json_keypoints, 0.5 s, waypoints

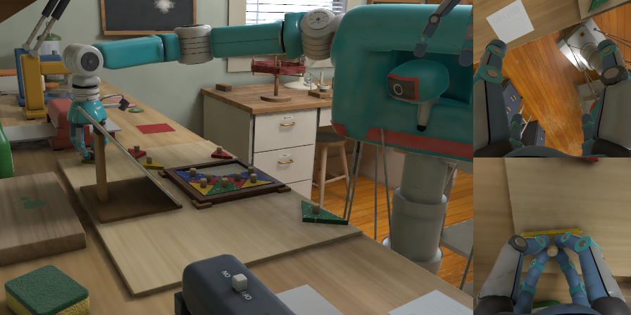R 462 -638 31, -1 0 -100, 92 40 0, 12, tips 0 -13 123, 12 0 123, 0 13 123, -12 0 123. L 413 126 316, 0 0 -100, 0 -100 0, 126, tips 0 73 123, 73 0 123, 0 -73 123, -73 0 123. Base. Camera 1102 227 368, -78 -54 -31, -58 81 3
{"right": {"points": [462.5, -638.0, 151.4, 447.2, -644.3, 31.4, 476.4, -631.7, 31.3], "thumb": [0.0, -12.6, 123.1], "index": [12.4, 0.0, 123.2], "middle": [0.0, 12.7, 122.6], "ring": [-11.9, 0.0, 123.1]}, "left": {"points": [412.8, 126.4, 436.3, 412.6, 53.4, 316.3, 412.6, 199.5, 316.3], "thumb": [0.0, 72.7, 123.1], "index": [72.8, 0.0, 123.1], "middle": [0.0, -72.8, 123.1], "ring": [-72.8, 0.0, 123.1]}, "base": [0.0, 0.0, 0.000]}

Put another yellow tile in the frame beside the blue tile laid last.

{"right": {"points": [453.4, -613.7, 195.7, 444.3, -618.2, 75.7, 461.3, -607.8, 75.7], "thumb": [0.0, -0.9, 116.5], "index": [-6.1, 0.0, 111.9], "middle": [0.0, -5.1, 112.1], "ring": [7.6, 0.0, 111.5]}, "left": {"points": [412.8, 126.5, 436.2, 412.8, 53.4, 316.2, 412.7, 199.5, 316.2]}}
